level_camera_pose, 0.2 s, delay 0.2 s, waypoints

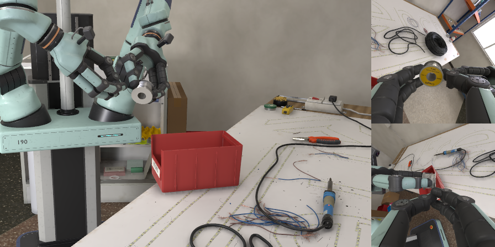R -163 214 1056, 70 62 34, -5 52 -85, 0, tips 0 -3 174, 15 4 176, -15 6 177. L -102 222 1086, -5 52 -85, -64 -67 -37, 33, tips 0 27 176, 15 -28 177, -15 -29 178. Camera 520, 1 28 96, 100 -3 0
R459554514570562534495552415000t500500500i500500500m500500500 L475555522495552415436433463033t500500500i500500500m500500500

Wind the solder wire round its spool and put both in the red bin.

Rt500515492i500488495m500487494 L474555522495553415497415448019t500492498i500507498m500507498
